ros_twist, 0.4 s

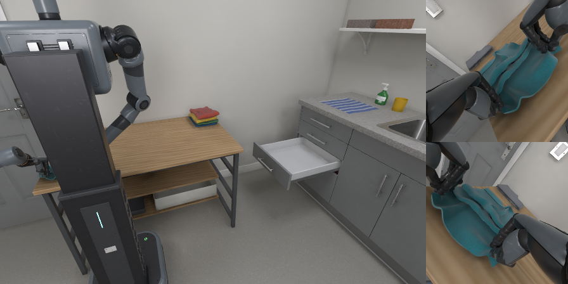R 271 111 818, 6 0 -100, 96 27 6, 0, tips 16 33 123, 23 47 124, 6 49 125, -13 48 121. L 259 299 817, 5 -2 -100, -97 23 -5, 0, tips 13 -41 123, 23 -44 122, 6 -53 125, -13 -48 121. Base. Camera -920 -238 1515, 83 -28 -48, -33 -94 -1

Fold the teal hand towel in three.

right_twist: {linear: {x: 0.014, y: -0.024, z: 0.074}, angular: {x: 0.00, y: 0.00, z: 0.00}}
right_gripper: {position: 0.000}
right_thumb: {thumb_x: 0.000, thumb_y: 0.000, thumb_z: 0.000}
right_index: {index_x: 0.000, index_y: 0.000, index_z: 0.000}
right_middle: {middle_x: 0.000, middle_y: 0.000, middle_z: 0.000}
right_ring: {ring_x: 0.000, ring_y: 0.000, ring_z: 0.000}
left_twist: {linear: {x: 0.011, y: 0.009, z: 0.074}, angular: {x: 0.00, y: 0.00, z: 0.00}}
left_gripper: {position: 0.000}
left_thumb: {thumb_x: 0.000, thumb_y: 0.000, thumb_z: 0.000}
left_index: {index_x: 0.000, index_y: 0.000, index_z: 0.000}
left_middle: {middle_x: 0.000, middle_y: 0.000, middle_z: 0.000}
left_ring: {ring_x: 0.000, ring_y: 0.000, ring_z: 0.000}
cmd_vel: {linear: {x: 0.000, y: 0.000}, angular: {z: 0.000}}
